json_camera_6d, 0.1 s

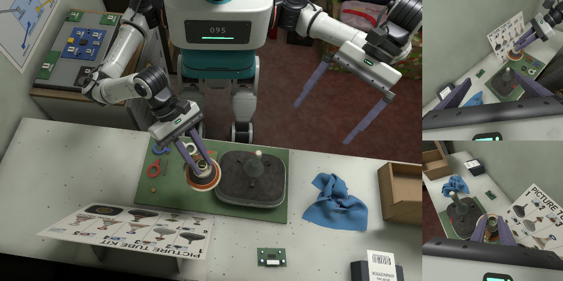R -24 66 798, 44 77 46, -75 60 -28, 30. L 258 -47 690, -48 75 45, -70 -64 33, 128. Base. Camera 1017, -1 -44 -90
{"right": {"position": [-0.024, 0.066, 0.798], "rotation": [0.493, 0.217, -0.842, -0.749, 0.598, -0.285], "gripper": 0.030}, "left": {"position": [0.258, -0.047, 0.690], "rotation": [-0.534, 0.161, -0.830, -0.699, -0.636, 0.327], "gripper": 0.128}, "base": [0.000, 0.000, 0.000]}

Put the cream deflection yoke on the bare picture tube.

{"right": {"position": [0.006, 0.040, 0.761], "rotation": [0.409, 0.275, -0.870, -0.834, 0.499, -0.235], "gripper": 0.001}, "left": {"position": [0.258, -0.047, 0.690], "rotation": [-0.534, 0.160, -0.830, -0.699, -0.636, 0.326], "gripper": 0.128}, "base": [0.000, 0.000, 0.000]}
